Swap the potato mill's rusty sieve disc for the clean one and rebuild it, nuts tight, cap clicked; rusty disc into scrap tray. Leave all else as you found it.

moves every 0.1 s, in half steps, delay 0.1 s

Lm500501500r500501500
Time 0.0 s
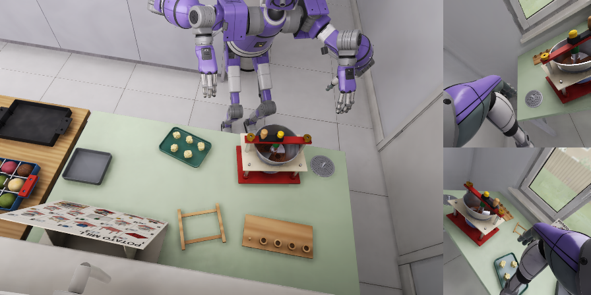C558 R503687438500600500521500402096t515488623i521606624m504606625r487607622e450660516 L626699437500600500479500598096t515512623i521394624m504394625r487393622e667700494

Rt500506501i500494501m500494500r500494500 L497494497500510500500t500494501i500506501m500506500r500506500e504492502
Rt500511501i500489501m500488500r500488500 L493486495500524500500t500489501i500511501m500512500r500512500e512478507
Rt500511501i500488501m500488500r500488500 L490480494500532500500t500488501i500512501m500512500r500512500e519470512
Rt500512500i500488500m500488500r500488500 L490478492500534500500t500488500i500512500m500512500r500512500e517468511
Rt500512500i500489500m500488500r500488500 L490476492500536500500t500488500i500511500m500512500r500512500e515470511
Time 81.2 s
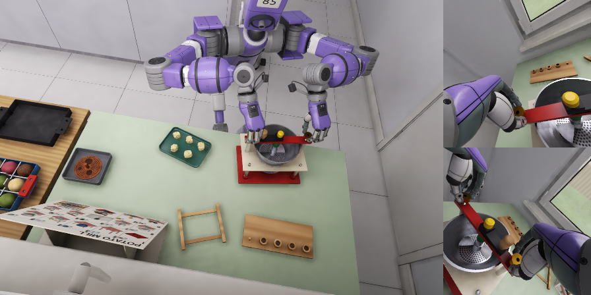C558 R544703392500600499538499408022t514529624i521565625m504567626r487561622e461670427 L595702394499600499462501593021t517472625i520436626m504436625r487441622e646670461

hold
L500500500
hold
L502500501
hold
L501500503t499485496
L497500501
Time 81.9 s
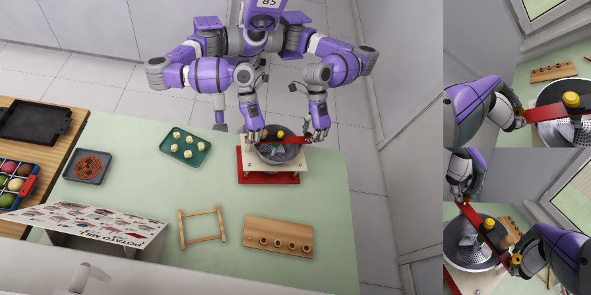C558 R544703392500600499538499408022t514529624i521565625m504567626r487561622e461670427 L595701394499600499462501593021t517472625i520436626m504436625r487441622e646670461

hold
Rt502513496m500494497
L499500497
hold
L501502498
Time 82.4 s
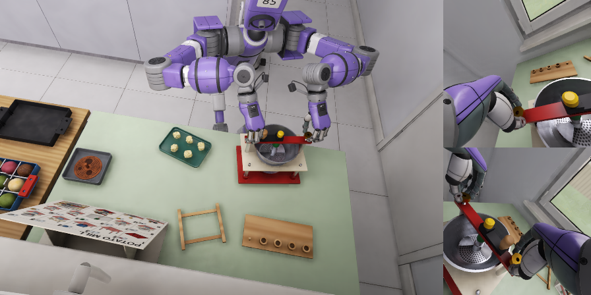C558 R544703392500600499538499408021t515529624i521565625m504566625r487561622e461670427 L595701394499600499462501593021t515472624i520436626m504435625r487441622e646670461

L503502499
L504500502
L501500503
hold
L499500502
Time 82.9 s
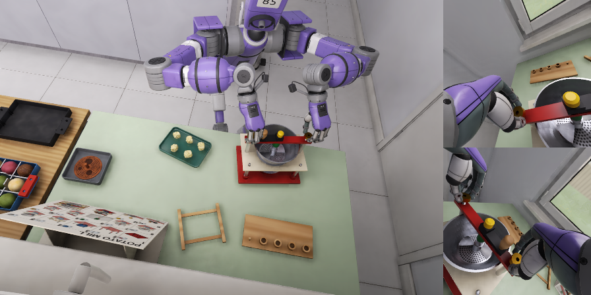C558 R544703392500600499538499408021t516529624i521565625m504566625r487561622e461670427 L595702394499600499462501593021t515472624i520436626m504435625r487441622e646670461

hold
hold
R499504502t501517495i499490497m500494498 L499504502t501481494i500512497m501506498
R499510502t500513496i499492497m500495498 L499510502t501485495i500509497m500505498
Rt500504499i500497499m500498499 L500510500t500495499i500503499m500502499
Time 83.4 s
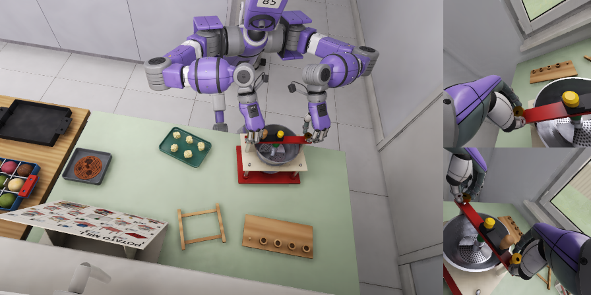C558 R544703392500600499538499408021t516529624i521565625m504566625r487561622e461670427 L595702394499600499462501593021t515471624i521435626m504434625r487441622e646670461

R500504496t500499500i500501500m500501500r500501500 L500504496t500501500i499500500m499500500r500499500
R495504474t500498500i500501500m500501500r500502500 L501502477t500502500i499499500m500499500r500498500
R492504456t500498500i500502500m500502500r500503500 L502504460t500502500i500498500m500498500r500497500
R501504466t499501499i500503500m500503500r500503500 L508506469t501500500i500497500m500497500r500497500
R511506485500500500500t496504499i500506500m500506500r500507500 L518506488500498500500t502498499i500494500m500494500r500493500
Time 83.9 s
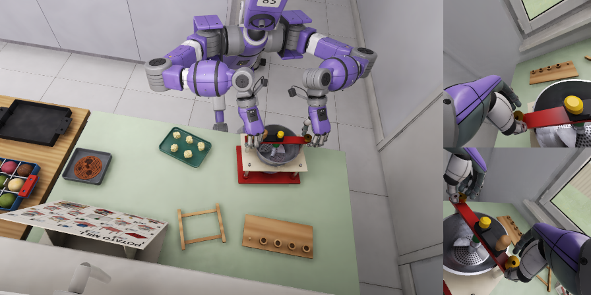C558 R543704388500600500538500408037t520515625i521567625m504568625r487563622e461672427 L595703390499600499462500593035t513483625i520433626m504433625r487439622e645671459

R519506495t494503498i500511500m500510500r500515500e510492496 L524504499t502499499i500490500m500490500r500489500
R521504496t494504498i500509500m500507500 L526504500i500491500r500488500
R521502491t497506499i500505500 L525504493t497496499r500489500
R521502487t500510499 L522502488e506498507
R517502481t502513500 L518502482t496491499i501500500e501494503
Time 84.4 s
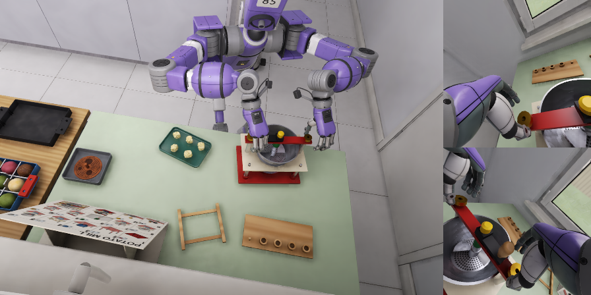C558 R548704387500600500539500408057t512506624i521578625m504578625r487579622e465671425 L600704389499600499462500592055t516492624i520422626m503422625r487422622e647672461

R511502474t502516499 L514502476t498488499
R501502472t500518499 L503502473t500487499
R490502472t496518499 L491502475t504488499
R482500480 L482500482t506490500
R477500486t493505500 L477500488t508494500
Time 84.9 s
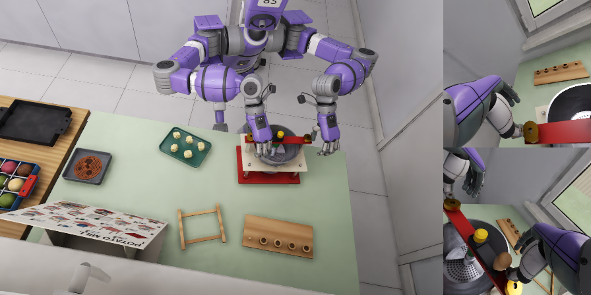C558 R549705382500600500538500408039t518524623i521578625m504578625r487579622e467671424 L602704384499600499462500592043t509480623i521422626m503422625r487422622e646672460

R477502497t495499500 L476500496t508499501
R479502504t497495501 L477500503t508505502
R482502512t498492501 L478502511t507509502
R487500516t500490501 L482502518t504512502
R493500521t501487501 L490502524t501515502
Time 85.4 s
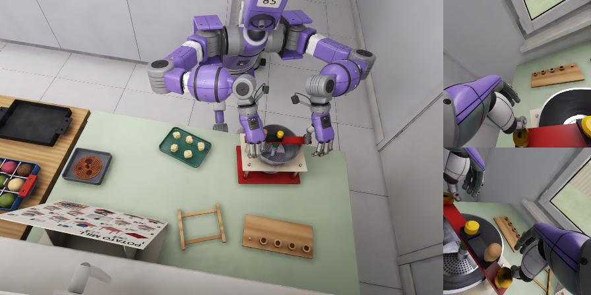C558 R543705382500600500538499408035t512528623i521578625m504578625r487579622e463672426 L596704384499600499462500592035t520473623i521422626m503422625r487422622e643671458

R501500524t502486501 L501502524t498515501
R510500523t504486501 L511502522t495514501
R517498522t507488501 L516500519t493510500
R524498514t510492501 L521500513t491506500
R526498506t511498501 L524500505t491501500
